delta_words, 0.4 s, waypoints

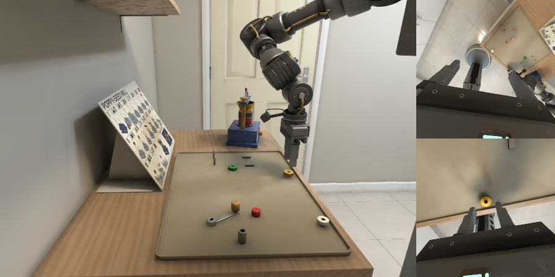R 254 351 784, 0 100 0, -3 0 100, 44. L 240 -157 423, 0 100 0, -51 0 86, 110. Base. Camera 1275, 0 34 94, 100 1 0

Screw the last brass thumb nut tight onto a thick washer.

R down 43 away 1 tipaway 0 L right 0 B500500500
